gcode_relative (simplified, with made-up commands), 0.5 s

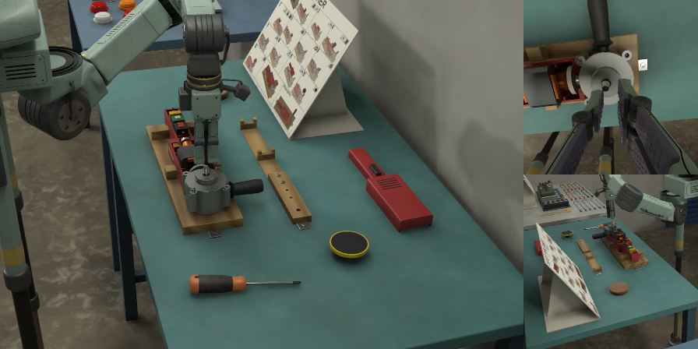R 490 -209 155, 0 0 -100, -13 -99 0, 16. Base. Camera 178 -1494 974, 26 79 -55, 95 -30 3

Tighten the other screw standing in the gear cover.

G91 G1 X-23.3 Y-20.5 Z-25.5 A0.2 B-0.3 C31.9 S15.8
